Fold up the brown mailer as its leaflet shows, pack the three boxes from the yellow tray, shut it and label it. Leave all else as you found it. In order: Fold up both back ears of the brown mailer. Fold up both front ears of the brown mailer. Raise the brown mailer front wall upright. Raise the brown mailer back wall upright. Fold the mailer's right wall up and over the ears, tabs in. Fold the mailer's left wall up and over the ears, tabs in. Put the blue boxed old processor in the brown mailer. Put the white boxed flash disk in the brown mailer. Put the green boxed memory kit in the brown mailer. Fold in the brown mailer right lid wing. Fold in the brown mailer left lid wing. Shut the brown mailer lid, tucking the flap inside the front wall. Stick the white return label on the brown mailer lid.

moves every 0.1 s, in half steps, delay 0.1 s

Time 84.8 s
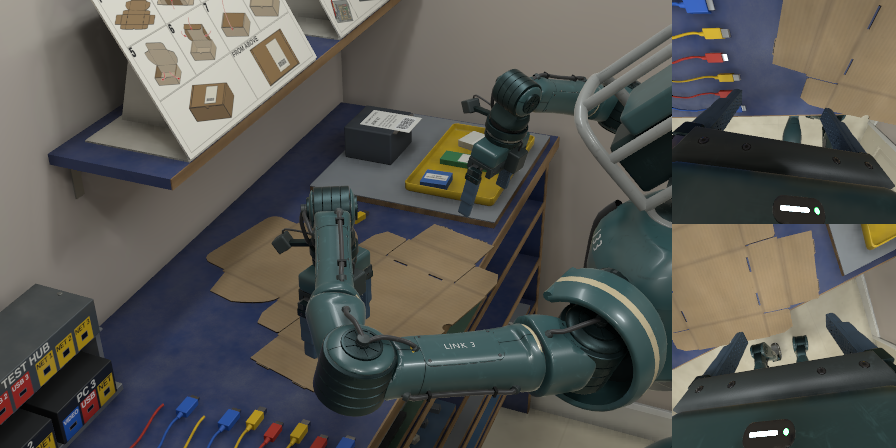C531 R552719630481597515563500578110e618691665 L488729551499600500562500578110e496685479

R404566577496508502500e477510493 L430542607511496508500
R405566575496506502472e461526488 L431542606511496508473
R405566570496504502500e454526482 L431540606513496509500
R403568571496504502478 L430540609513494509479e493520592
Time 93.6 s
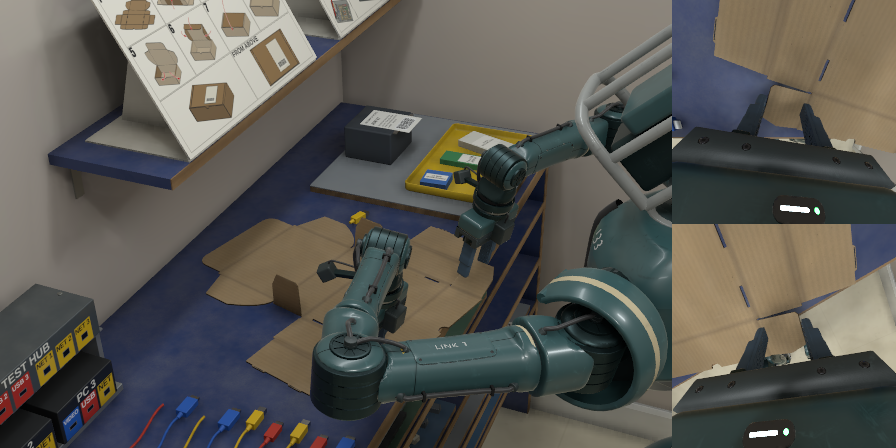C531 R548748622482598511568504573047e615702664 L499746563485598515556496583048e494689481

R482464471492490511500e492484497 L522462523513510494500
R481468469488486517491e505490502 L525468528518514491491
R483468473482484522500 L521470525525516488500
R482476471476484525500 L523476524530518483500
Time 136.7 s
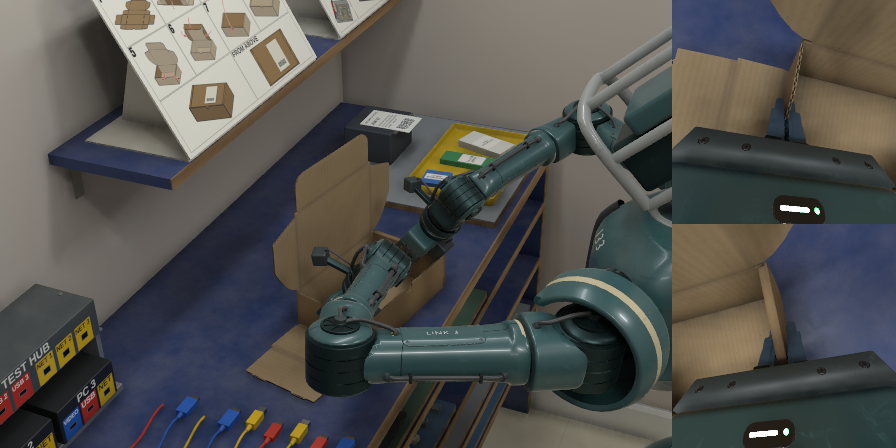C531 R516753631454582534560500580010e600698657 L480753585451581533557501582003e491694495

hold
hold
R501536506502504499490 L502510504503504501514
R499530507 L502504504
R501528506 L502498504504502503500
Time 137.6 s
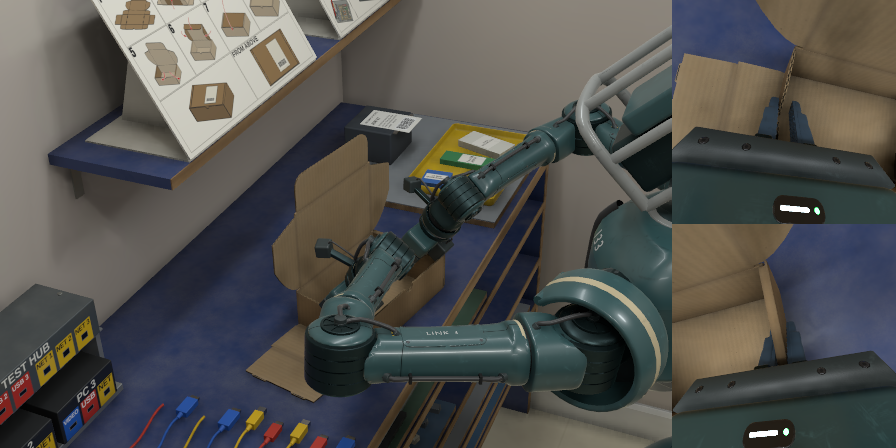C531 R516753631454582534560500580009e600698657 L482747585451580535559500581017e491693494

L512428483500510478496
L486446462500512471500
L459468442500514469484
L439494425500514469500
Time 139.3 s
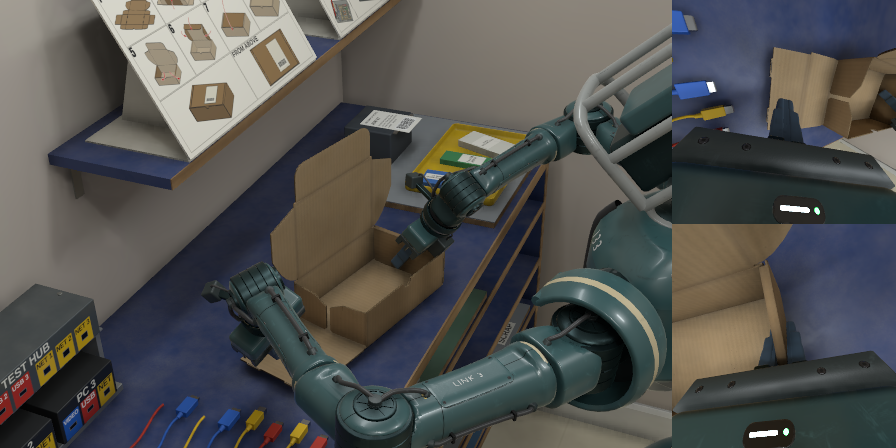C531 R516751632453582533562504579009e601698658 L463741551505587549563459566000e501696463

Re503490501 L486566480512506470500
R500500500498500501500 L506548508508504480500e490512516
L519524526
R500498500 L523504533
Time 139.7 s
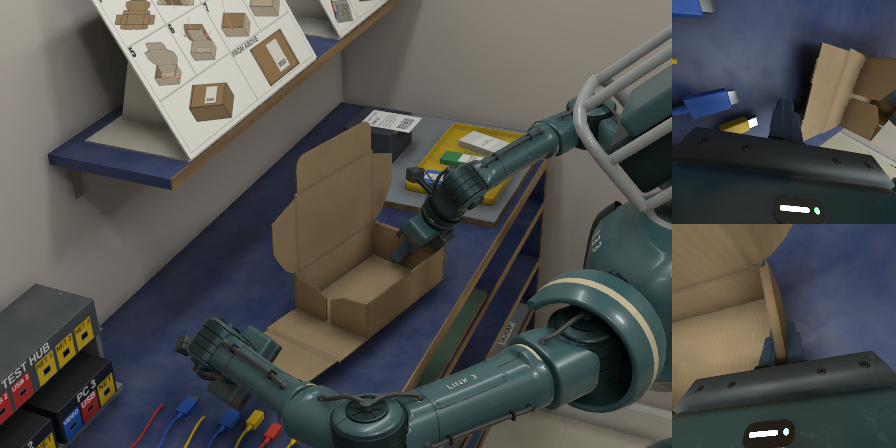C531 R516749632452582531561505579009e603696658 L462752550522580555556443560000e500699465

R500504500500500500500 L522504527
R499514498504500498500 L516492519
R500526500506500495500 L512482512
R499534498506500495500 L512474507502500499500
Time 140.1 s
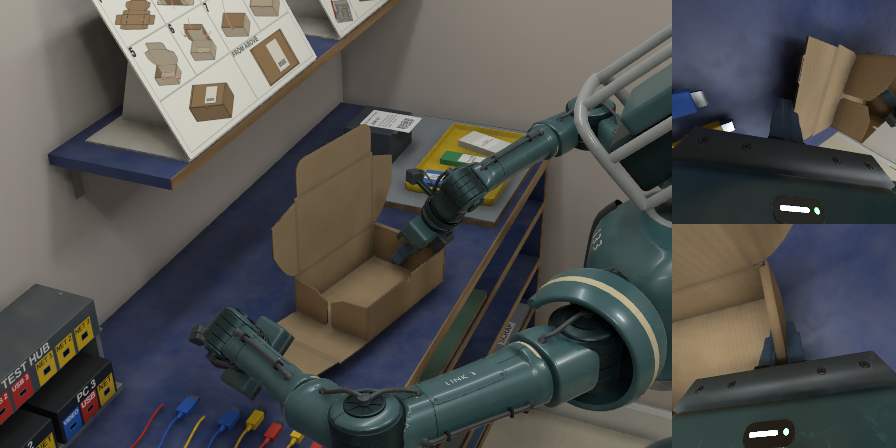C531 R516751632453582533561503579009e602696658 L465751554522581555556444561000e500699466

R499536498 L514470506504502498500
R500528500502502499500 L520458510504502498500
L528450516504502500510
L530448521505500502500
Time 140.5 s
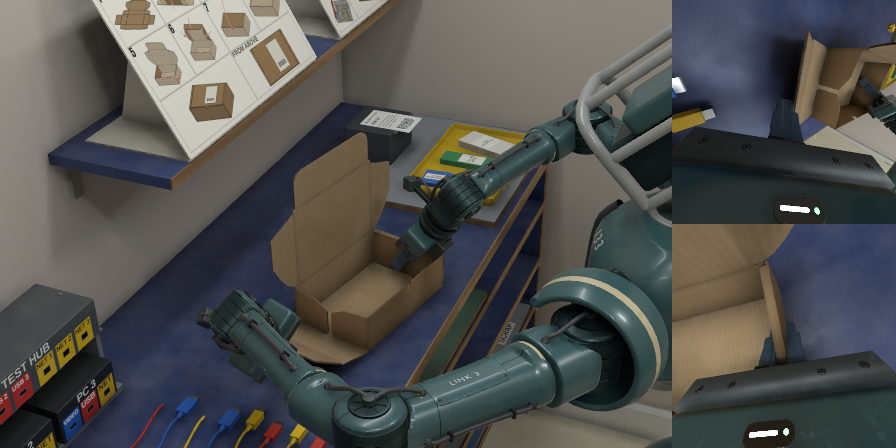C531 R516753632455582534561500580009e600698657 L470741556523579557556442559001e501697464

L528454526504500503523
L528460535499500503500
L529468542496500502519
L532474547496500502500e489482523
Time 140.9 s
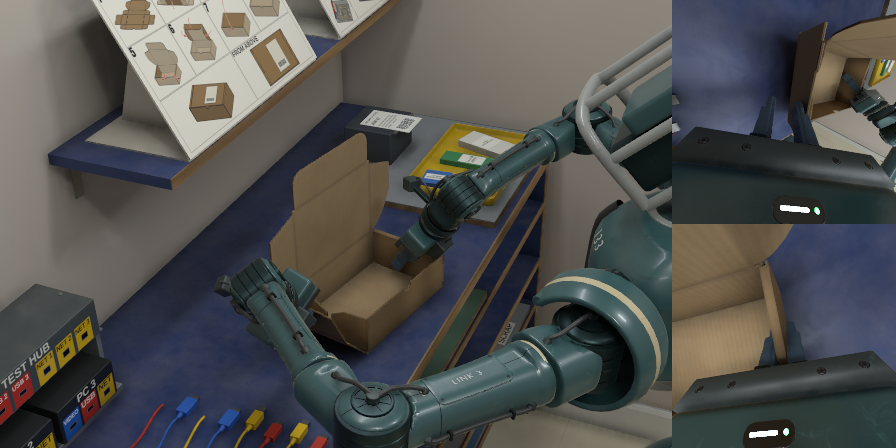C531 R516753632455582535561500580009e600698657 L477732563520579557557443559033e500695466

L532484549496500502517e487480528
L532494549
L532502547500500500509
L527512542
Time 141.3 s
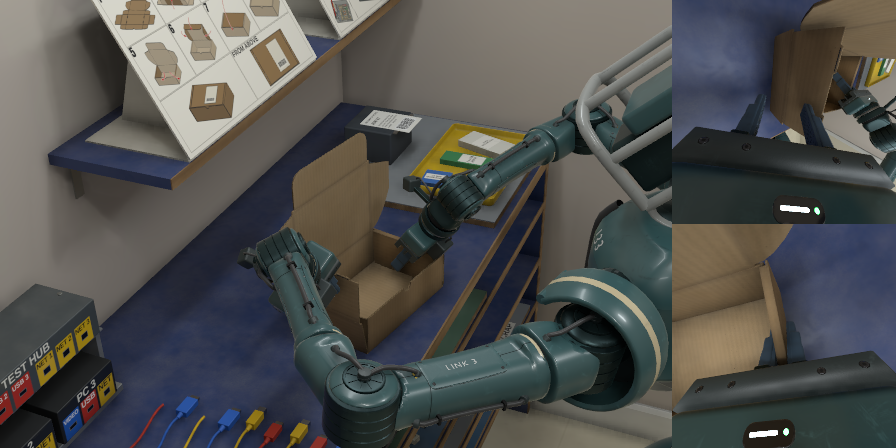C531 R516753632455582535561500580009e600698657 L484730573519580556558444560055e497692472

L524518540
L515524540499500503500
L506528539495498507500
L499530538488494517500
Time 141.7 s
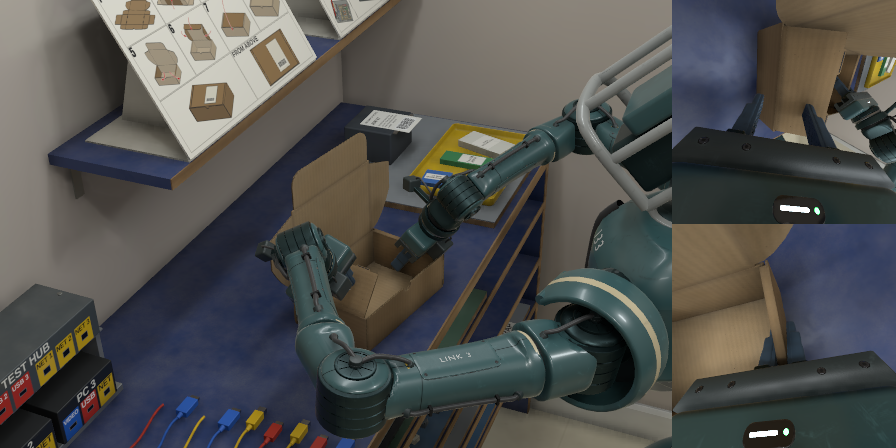C531 R516753632455582535561500579009e600698657 L488734581517581555559446561055e495693478

L493530532486492527500
L492530524484490532500
L488530517484490532497
L487530511485488534500e496478533
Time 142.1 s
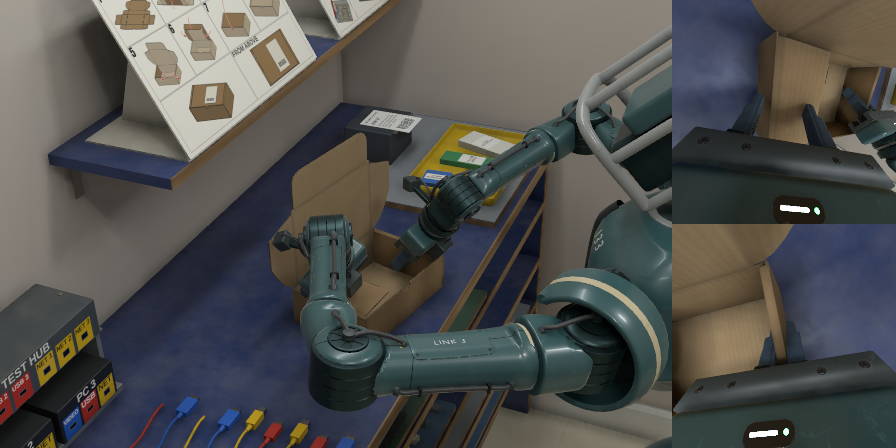C531 R516753632455582535561500579009e600698657 L487739586496588546564467569055e493689486

L486530507487488533500e497480535
L485526505489488532493e497486530
L484524503491486533486e497492530
L478530506492484535500e496496538
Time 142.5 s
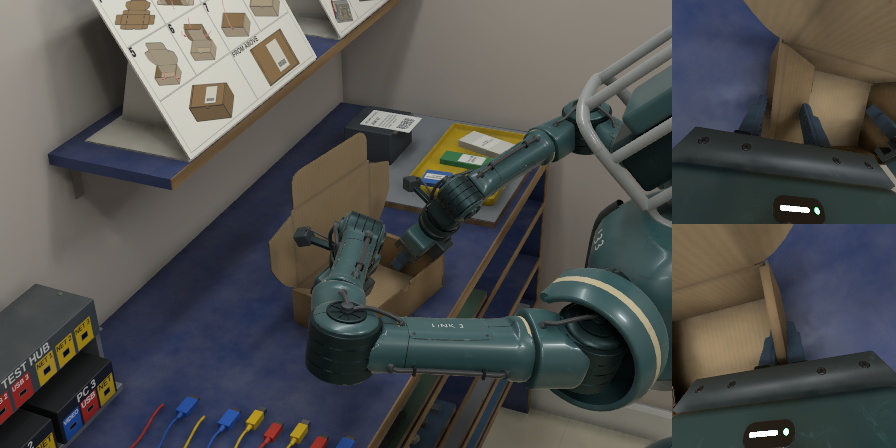C531 R516753632455582535561500579009e600698657 L484744587470587538563489577039e492686493

L475536512496486533490
L478530504497492521486
L488520497499498507483
L490514494
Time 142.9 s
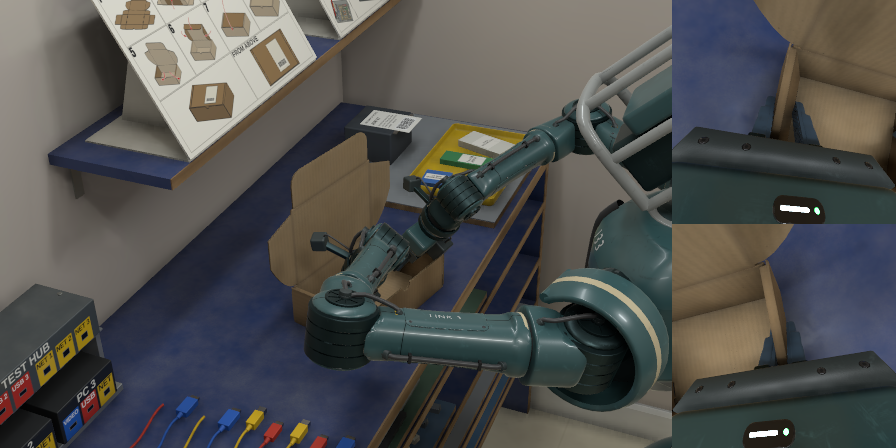C531 R516753632455582535562500579009e600698657 L481748588453581534559500581024e492686498

L487512491497498499490
L486508489496498500490
L485502487494498501490
L486500489494498501491
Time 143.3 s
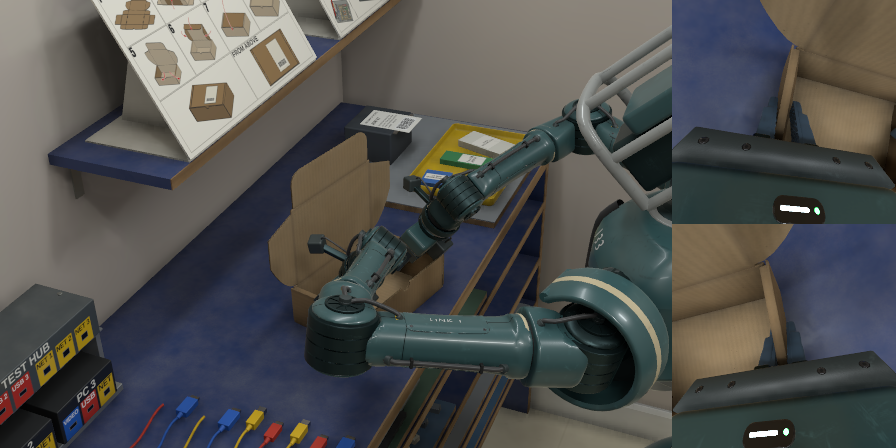C531 R516753632455582535562500579009e600698657 L480747587455581536559497581016e492687495

L487498491495498503492
L489496492495498503494
L491494495496498502495
L492494497498498501495
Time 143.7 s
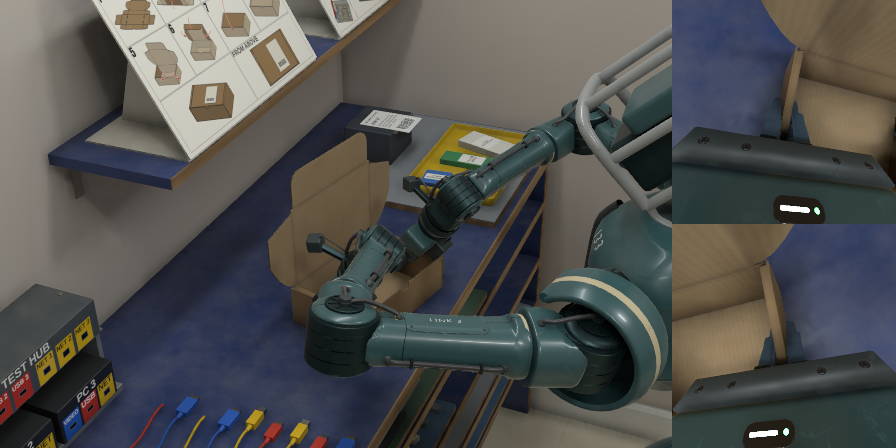C531 R516753632455582535561500579009e600698657 L480747586454582534559500581009e492686495

L492496497500498500495
hold
hold
L492514497501498497508
L492528497
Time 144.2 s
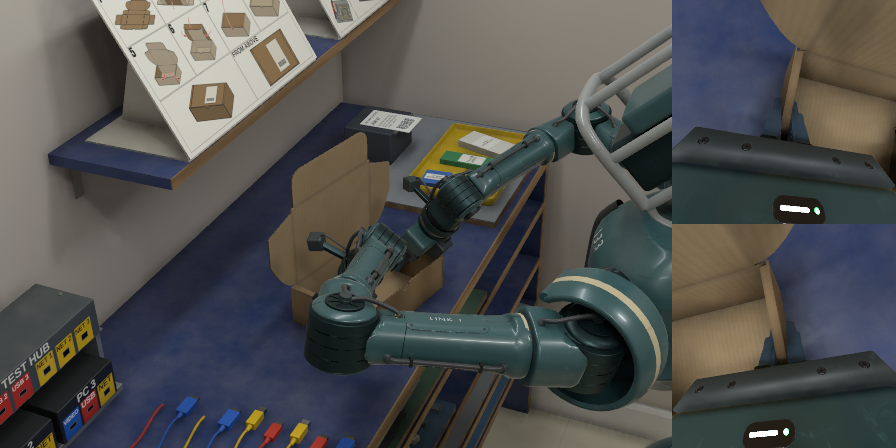C531 R516753632455582534561501579009e600698657 L480747586453582534559501581009e492686495

L492538497
L494550496e498514505
L494556496
L494552496
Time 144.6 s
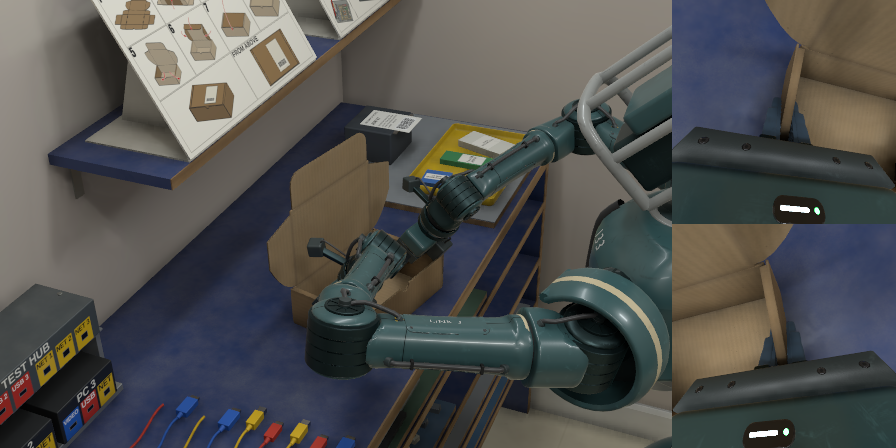C531 R516753632455582535561500579009e600698657 L479751586453581535559500580010e492688496

L494544496
hold
hold
R504520503503500501511 L492524497500500500510
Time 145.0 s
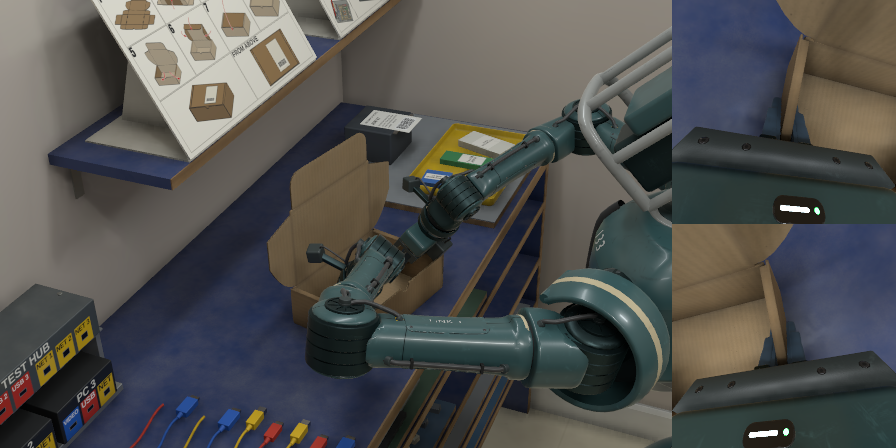C531 R516753632455582535561500579009e600698657 L479752586454582534559500581010e492688496

R504512503503498501515 L492510497500502500514
R504502503 L492498497
R502492504501498502508 L492486497502502504506
R501478502 L496474500
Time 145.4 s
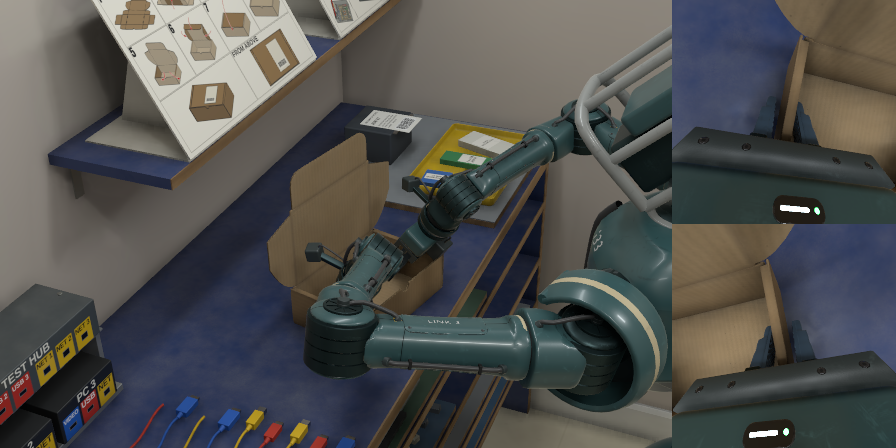C531 R516753632456583534561499579028e600697657 L479751585455583533560501580028e492688495

R504460498501500502500 L502458499
R521434488498500496500 L517428481497500493500e509464482
R539414484493504490506 L529406464489504487500e514450464
R554418512489520490500 L516418464489528490500
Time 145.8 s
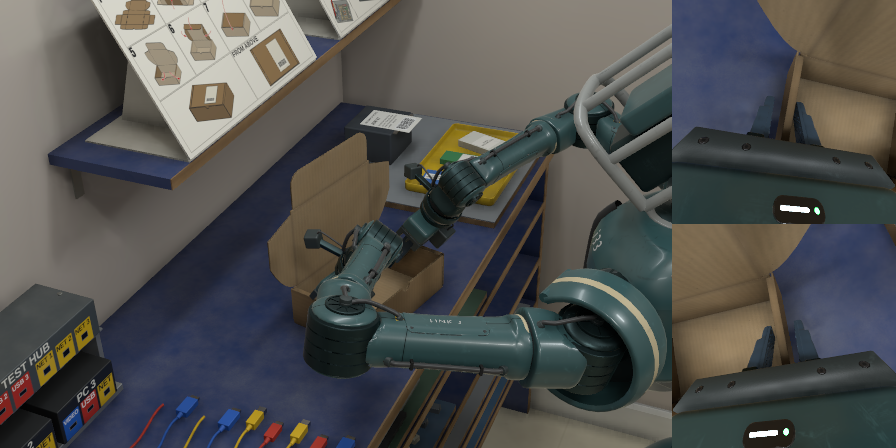C531 R519742630457584533561500579033e602690658 L481739583457584532560500580028e494681491

R561440548487538491507e542466518 L491452471488554494497
R561458577486552494500e550476520 L472472474490566498500
R559468594487558495508e550488520 L468476475493570499497
R545482603487560495500e541494516 L468478475493572499500
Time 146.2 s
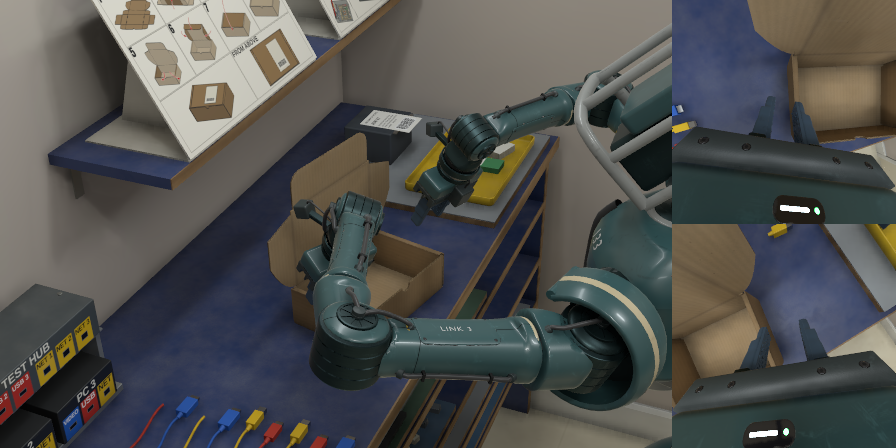C531 R532729642472589535581503558046e612685662 L479729576474588539586503551025e496682479

R531496610487560495507 L466480476491572500500
R513508614488560497500 L466480476491570500500
R502514615488560497507 L466478476491570500497
R497518614489558496500 L466480476491572500500
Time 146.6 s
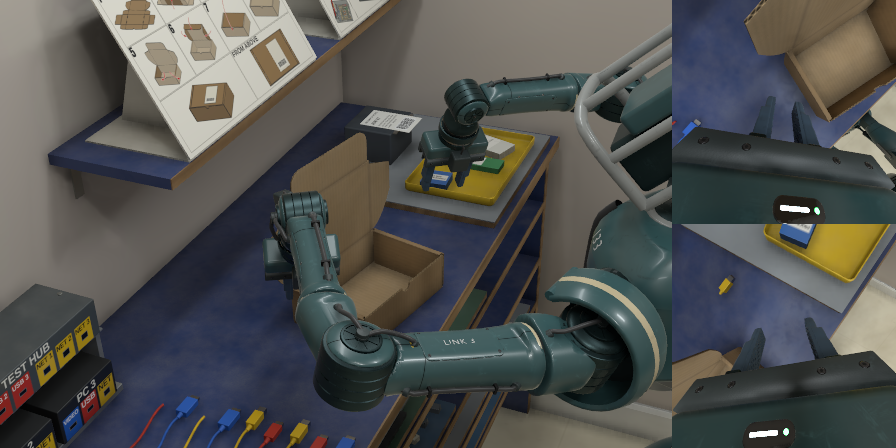C531 R537728665490593535599504516061e614686663 L472724571497591541600503501022e496684478

R497520613489556496507 L468480475491572500500
R497518604490552498500 L472482478491566500500e491490542
R496516593492546497500 L473482482494558501500e492486544
R494512571495534498500 L480486485496544500500
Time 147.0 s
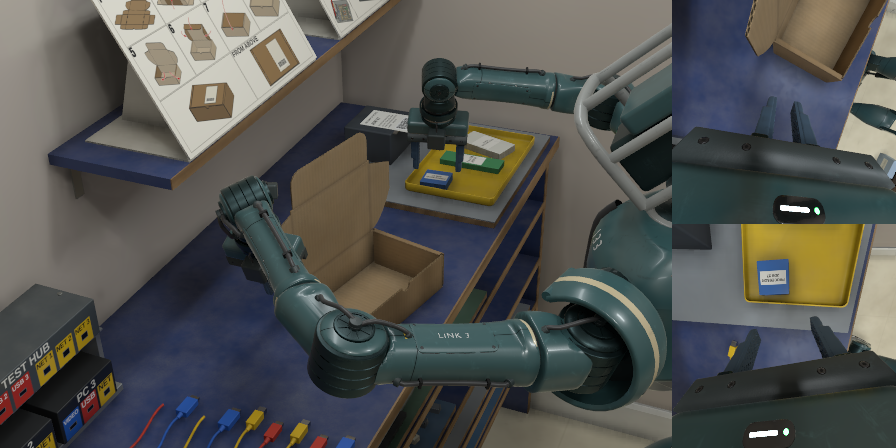C531 R537732688506596527597501475070e605688659 L465719566517593532588501452022e494682487

R497506535497516499500 L489496492498522501500
hold
hold
R498500501 L500500500500500500500
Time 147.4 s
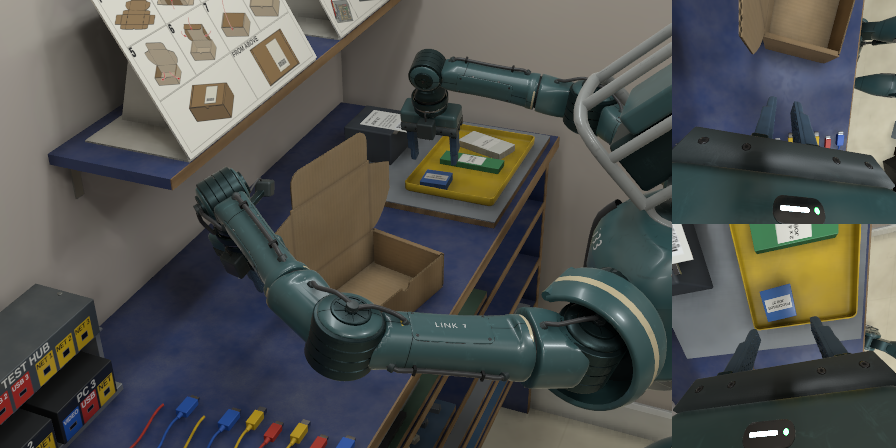C531 R537733695510597524593499464070e602689657 L463718564521594528580500440022e494682489

hold
hold
hold
hold
R501500497 L502500499
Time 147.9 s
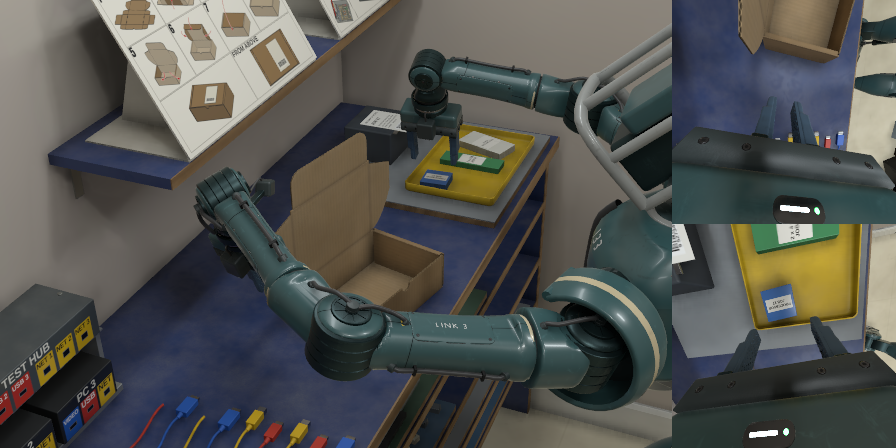C531 R537733695510597524594500465070e602689657 L463718564521594528580500440022e494682489

hold
hold
hold
R509528524
R515554546500498500500
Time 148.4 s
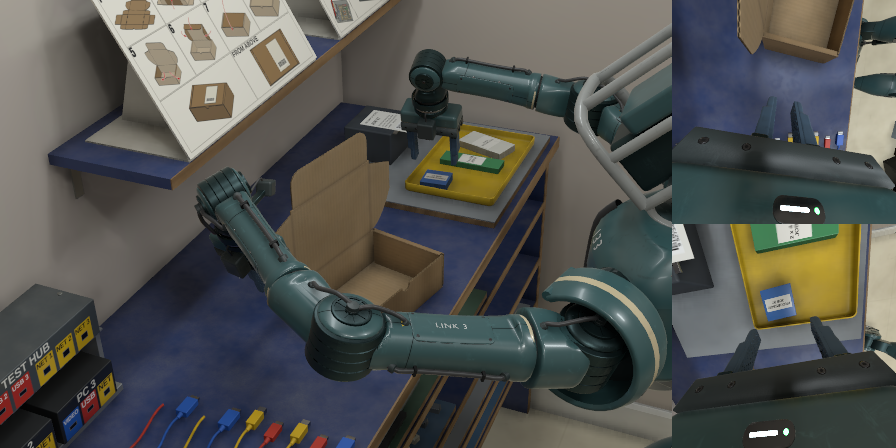C531 R537733695509597524594500465070e602690658 L463718564521594528580500440022e494682489

R515564544
R508556525
R503550510
R502544504
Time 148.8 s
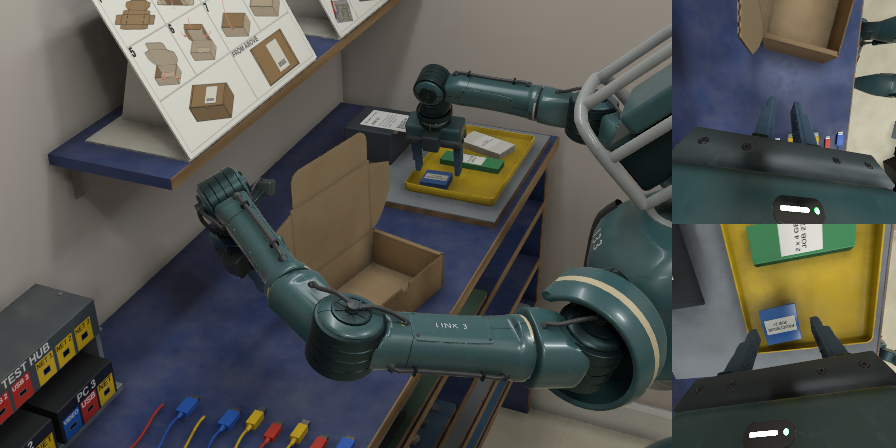C531 R540745703509597524594499465070e603695658 L463718564521594528580500440022e494682489

R500526500e504504500
hold
R500498500
R500500500500498500497
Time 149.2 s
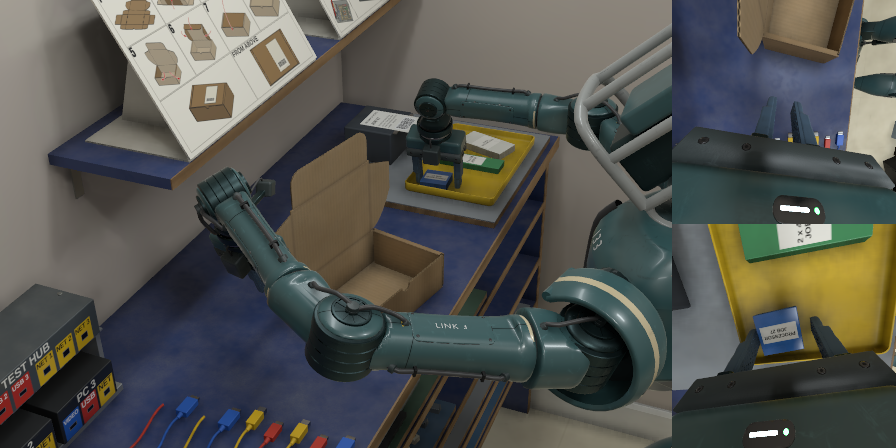C531 R540751703509597524594500465070e603697659 L463718564521594528580500440022e494682489

hold
R500500500500500500497
hold
R500500500500500500497
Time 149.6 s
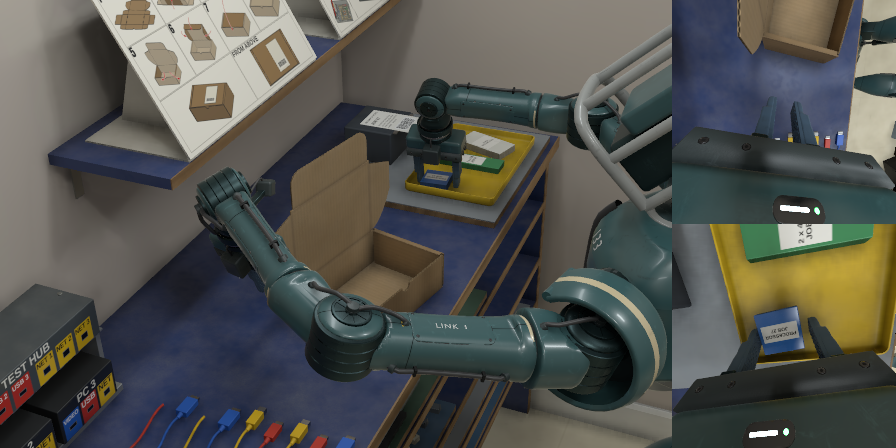C531 R540751703509597524594500466064e603697659 L463718564521594528580500440022e494682489

hold
R500500500500500500497
hold
R500500500500500500497
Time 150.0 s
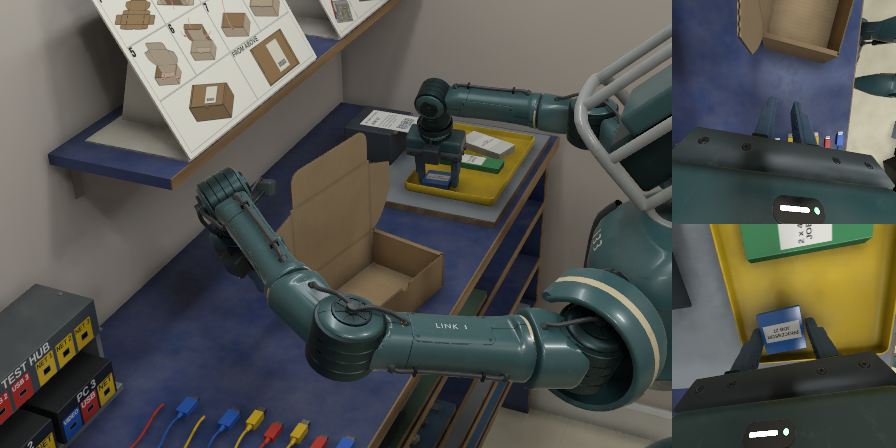C531 R540751703509597524594500466058e603697659 L463718564521594528580500440022e494682489

hold
R500500500500500500497
hold
hold
R500500500500500500497
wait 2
R498456481500494500500
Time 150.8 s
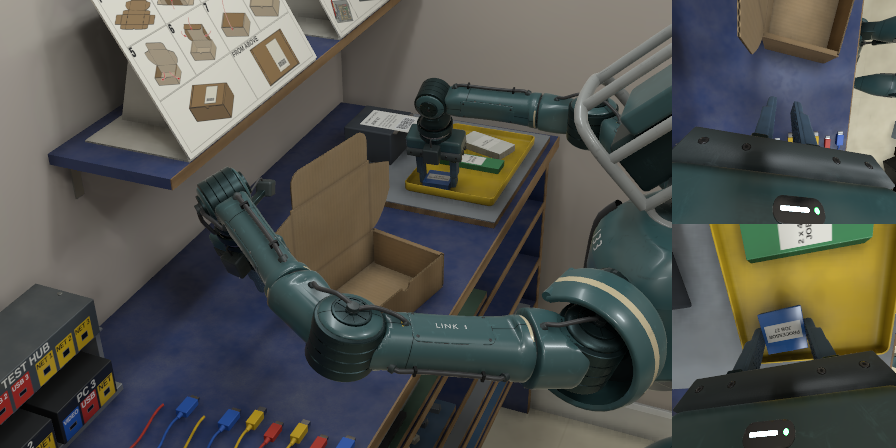C531 R540751703509597524594500466054e603697659 L463718564521594528580500440022e494682489

R493414459500486500500
R488420424500472500500
R484456392500460500500
R482474380499456498500e521484507
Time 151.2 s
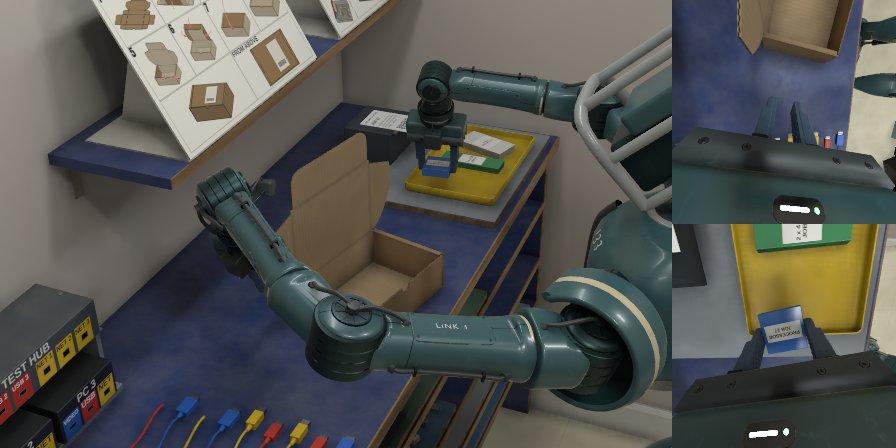C531 R538737691505597526598500481054e609691661 L463718564521594528580500440022e494682489

R479474379499456498500e509482500
R476478376499454498500e493486495
R467482376500452500500e479490488
R457486379500452500500e464490480
